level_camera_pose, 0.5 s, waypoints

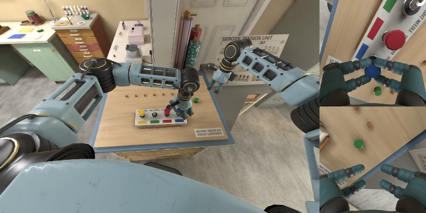R 297 443 405, 0 100 0, 59 0 81, 28, tips 19 -22 109, 19 22 109, -19 22 109, -19 -22 109. L 103 485 284, 0 100 0, -56 -1 83, 3, tips 19 10 107, 19 -10 107, -19 -11 107, -19 10 107. Base. Head 15 57. Camera 561, 0 84 55, 100 0 0
R574611351500600500559500581028t500500500i500500500m500500500r500500500 L526621321500600500444499583003t500500500i500500500m500500500r500500500 B500500500 E500500

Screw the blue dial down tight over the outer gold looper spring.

Rt500499500 L526622321499600500555500583000t500493494i500511492m500513489r500487488
